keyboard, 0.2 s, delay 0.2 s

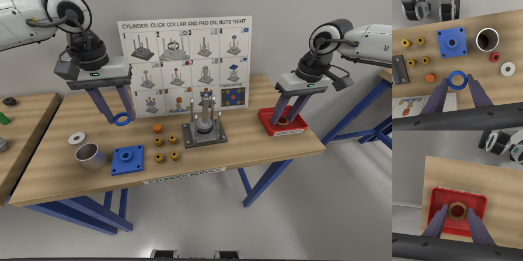R 295 398 381, 0 100 -1, -98 0 -18, 49. L -219 335 330, 0 100 0, -98 0 -18, 49. Base. Head 0 50. Camera 424, 0 77 64, 100 0 0

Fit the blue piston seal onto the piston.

R> z13 L> d41 r23 w2 x1
